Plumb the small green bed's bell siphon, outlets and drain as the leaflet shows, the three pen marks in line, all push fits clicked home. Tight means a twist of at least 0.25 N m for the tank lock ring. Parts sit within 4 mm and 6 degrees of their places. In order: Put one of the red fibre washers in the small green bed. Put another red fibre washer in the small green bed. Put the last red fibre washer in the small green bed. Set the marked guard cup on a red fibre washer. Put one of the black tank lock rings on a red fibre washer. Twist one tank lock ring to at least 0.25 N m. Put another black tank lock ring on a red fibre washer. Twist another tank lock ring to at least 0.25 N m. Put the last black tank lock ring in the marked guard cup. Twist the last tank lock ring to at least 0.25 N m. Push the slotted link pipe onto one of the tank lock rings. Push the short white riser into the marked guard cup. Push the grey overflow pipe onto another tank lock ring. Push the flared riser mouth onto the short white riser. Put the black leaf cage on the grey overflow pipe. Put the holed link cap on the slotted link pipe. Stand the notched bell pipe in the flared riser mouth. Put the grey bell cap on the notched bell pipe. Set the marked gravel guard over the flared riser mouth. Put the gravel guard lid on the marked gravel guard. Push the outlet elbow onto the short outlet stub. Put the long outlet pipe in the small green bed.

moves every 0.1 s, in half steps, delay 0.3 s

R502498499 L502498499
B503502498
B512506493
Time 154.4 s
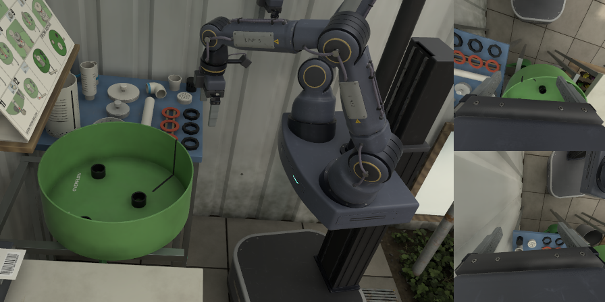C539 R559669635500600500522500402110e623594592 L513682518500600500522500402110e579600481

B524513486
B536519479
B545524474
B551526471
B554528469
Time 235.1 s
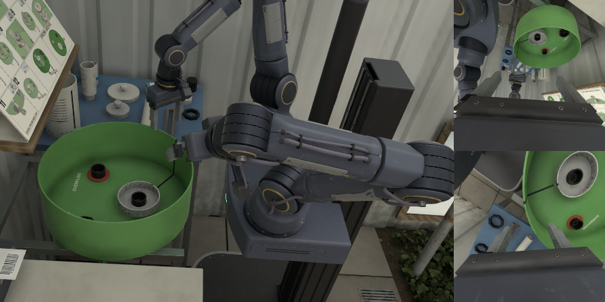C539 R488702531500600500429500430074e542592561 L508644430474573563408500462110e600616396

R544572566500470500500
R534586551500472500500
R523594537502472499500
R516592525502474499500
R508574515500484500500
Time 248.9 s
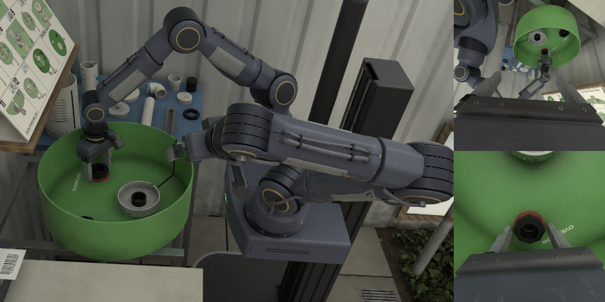C539 R438740510500600500468500405070e492627529 L507644429474573563408500461110e600616396

R501498502500392500500
R501500502501396498500
R502500501500394500500
R502500501500394500500
R502498501500394500500
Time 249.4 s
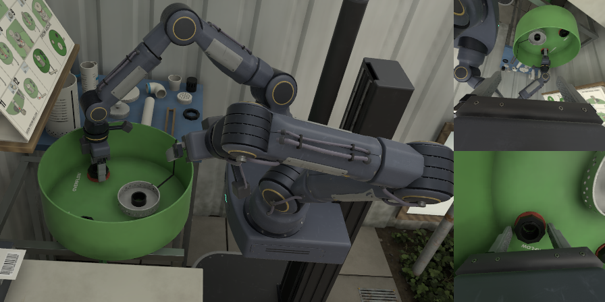C539 R438740510500600500560500420070e489629539 L507644429474573563408500461110e600616396

R501498502500394500500
R501498502500394500500
R502500501500392500500
R502500501500392500500
R501498502500394500500
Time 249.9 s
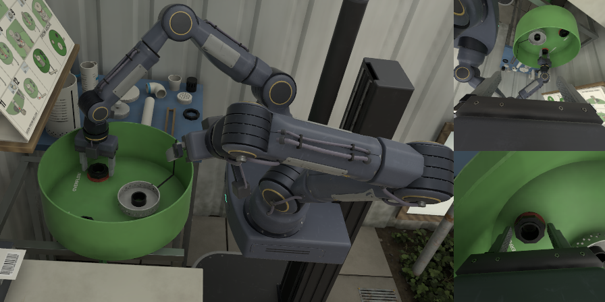C539 R438740511500600500599500515070e487632548 L507644429474573563408500461110e600616396

R501498502500394500500
R502498501500394500500
R502498501500402500500
R501500502500438500500
R501500502
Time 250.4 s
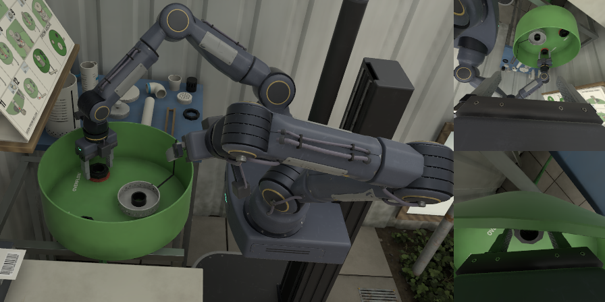C539 R438740510500600500542500591070e485637555 L507644430474573563408500461110e600616396

hold
R502498501500500500500
hold
hold
R502498501500500500472
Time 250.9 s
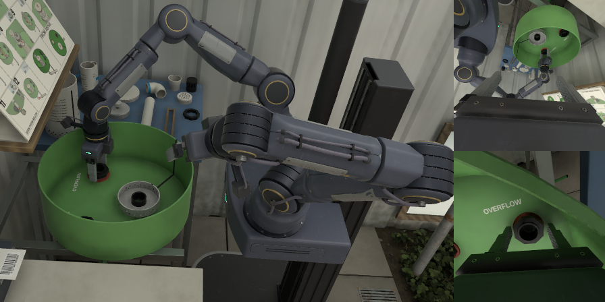C539 R438740511500600501515499599070e485638557 L507644430474573563408500461110e600616396

hold
hold
hold
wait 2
R501500502500508500500
R501500502500544500500
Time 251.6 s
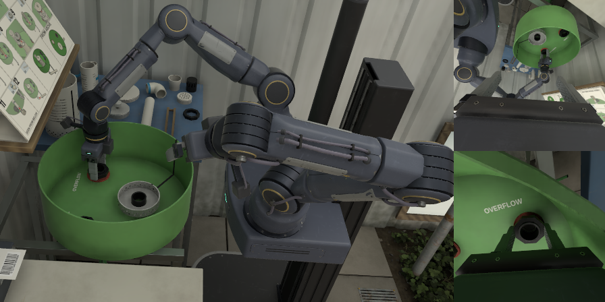C539 R438740510500600500515500599055e485638556 L507644429474573563408500461110e600616396

R501500502499582502500
R501500502499602502500
R501498502499606502500
R501498502499608502500
R501498502499606502500
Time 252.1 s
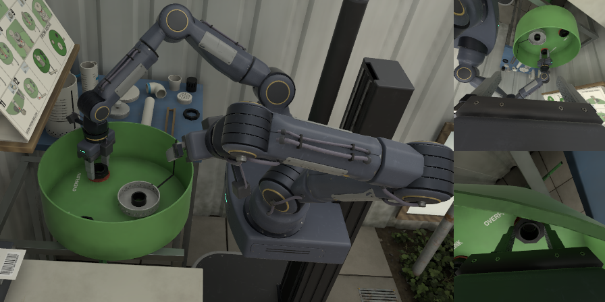C539 R439740510500600500561500579055e486636553 L507644429474573563408500461110e600616396

R501498502499608502500
R501498502499608502500
R501498502499606502500
R501498502499608502500
R501498502502606501500
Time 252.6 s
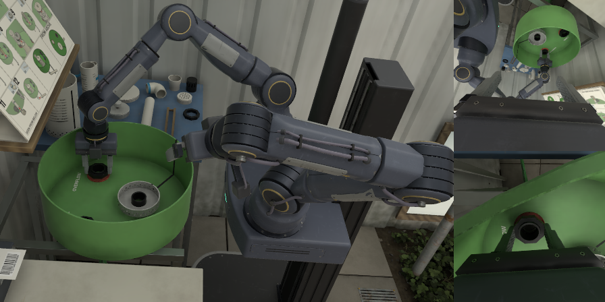C539 R439740510500600500599500484055e488631546 L507644429474573563408500461110e600616396

R501498502502604501500
R501498502502608501500
R501498502502606501500
R501498502502608501500
R501498502502606501500
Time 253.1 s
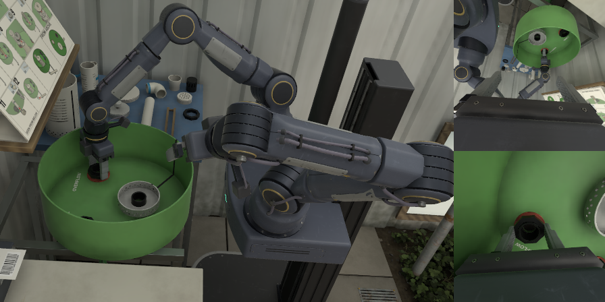C539 R439740510500600500541500409055e490628537 L508644429474573563408500461110e600616396

R501498502502606501500
R501496502502604501500
R501496504500606500500
R501496504500606500500
R501496504500604500500
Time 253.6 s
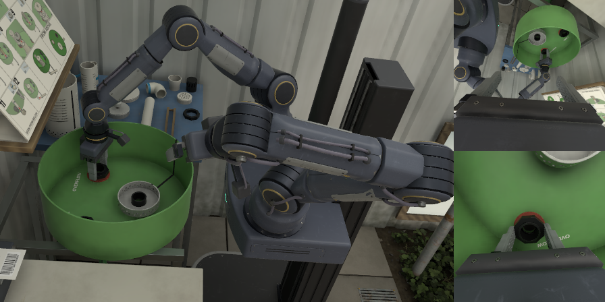C539 R439740510500600500455500410055e493627527 L507644429474573563408500461110e600616396

R501496502500606500500
R501496502500606500500
R501496502500600500500
R501496502500564500500
R501496502500524500500
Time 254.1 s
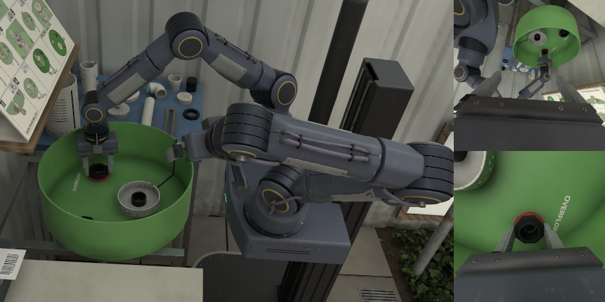C539 R439740510500600500401500486055e496628517 L507644429474573563408500461110e600616396

hold
hold
R501496504500498500515
hold
hold
hold
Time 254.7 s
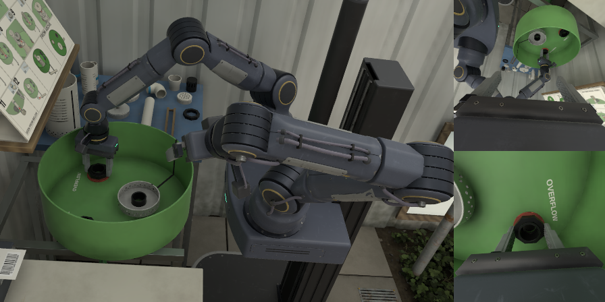C539 R439740510500600500401500515055e497629515 L507644429474573563408500461110e600616396

hold
hold
R502500501500494500500
R502500501500456500500
R502498501500416500500
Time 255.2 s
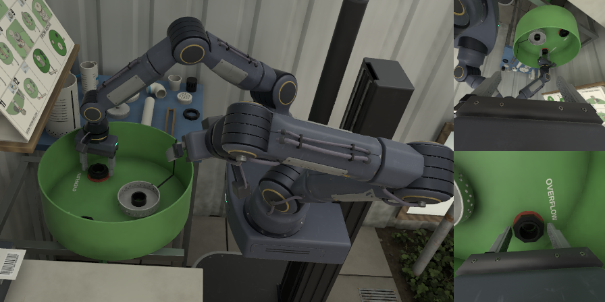C539 R438740511500600500401500515070e497629515 L508644430474573563408500461110e600616396

R502498501500396500500
R502498501500394500500
R502498501500396500500
R502498501500394500500
R501498502500394500500
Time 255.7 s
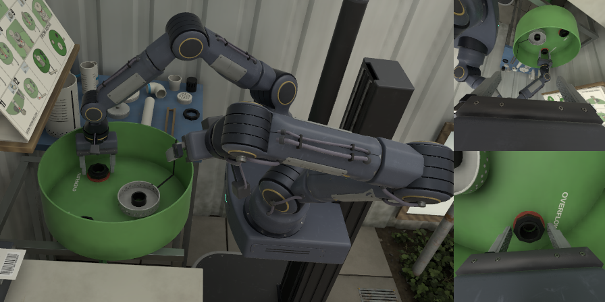C539 R438740510500600500415500448070e495627522 L507644429474573563408500461110e600616396

R501500502500392500500
R503500503501396498500
R502498501500396500500
R502498501500392500500
R501498502500392500500
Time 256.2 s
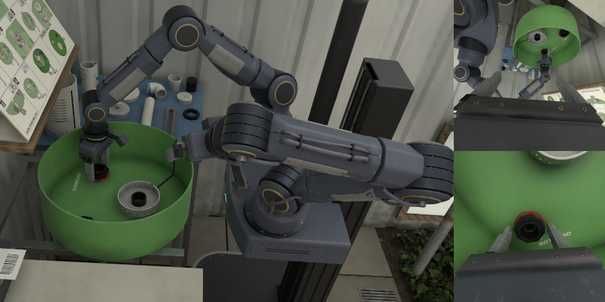C539 R439740510500600500496500400070e491627532 L507644429474573563408500461110e600616396

R501498502500396500500
R501498502500396500500
R502500501500394500500
R502500501500394500500
R502500501500394500500
